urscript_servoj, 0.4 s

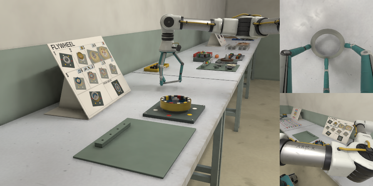R joints 87 55 -75 77 84 -95 -9, 668 -464 32, -1 2 -100, 87 50 0, 94, tips 0 -67 200, 65 38 199, -15 9 199. Torso joints 255. Base. Camera 209 900 356, 39 -88 -26, -91 -41 0
servoj([1.5187, 0.9643, -1.3119, 1.3517, 1.4618, -1.6576, -0.1537])
rq_move(119)
set_thumb([0.000, -0.067, 0.200])
set_index([0.065, 0.038, 0.199])
set_middle([-0.015, 0.009, 0.199])
set_torso([0.255])
set_base([0.000, 0.000, 0.0000])

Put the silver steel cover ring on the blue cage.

servoj([1.5011, 1.0458, -1.3143, 1.7091, 1.3910, -1.6343, 0.1152])
rq_move(141)
set_thumb([0.000, -0.061, 0.200])
set_index([0.059, 0.031, 0.200])
set_torso([0.257])
set_base([0.000, 0.000, -0.0001])
